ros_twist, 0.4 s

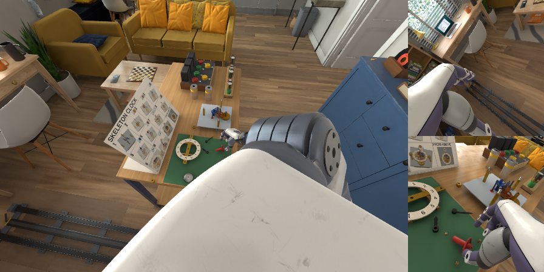R 285 -463 73, 24 23 -94, 82 -56 7, 30, tips 15 16 124, 15 78 126, 6 44 74, -10 40 66, -21 39 60. L 539 151 523, 0 0 -100, -100 0 0, 96, tips 15 12 123, 21 -106 124, 4 -106 125, -13 -107 122, -28 -104 102. Base. Head -52 55. Camera 95 -56 767, 36 -45 -82, -78 -62 0

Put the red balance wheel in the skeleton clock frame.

right_twist: {linear: {x: 0.000, y: 0.000, z: -0.009}, angular: {x: 0.26, y: -0.02, z: -0.47}}
right_gripper: {position: 0.029}
right_thumb: {thumb_x: 0.000, thumb_y: 0.000, thumb_z: 0.000}
right_index: {index_x: 0.000, index_y: 0.000, index_z: 0.000}
right_middle: {middle_x: 0.000, middle_y: 0.000, middle_z: 0.000}
right_ring: {ring_x: 0.000, ring_y: 0.000, ring_z: 0.000}
right_little: {little_x: 0.000, little_y: 0.000, little_z: 0.000}
left_twist: {linear: {x: 0.000, y: 0.000, z: 0.000}, angular: {x: 0.00, y: 0.00, z: 0.00}}
left_gripper: {position: 0.096}
left_thumb: {thumb_x: 0.000, thumb_y: 0.000, thumb_z: 0.000}
left_index: {index_x: 0.000, index_y: 0.000, index_z: 0.000}
left_middle: {middle_x: 0.000, middle_y: 0.000, middle_z: 0.000}
left_ring: {ring_x: 0.000, ring_y: 0.000, ring_z: 0.000}
left_little: {little_x: 0.000, little_y: 0.000, little_z: 0.000}
cmd_vel: {linear: {x: 0.000, y: 0.000}, angular: {z: 0.000}}
head: {pan: 0.00, tilt: 0.00}
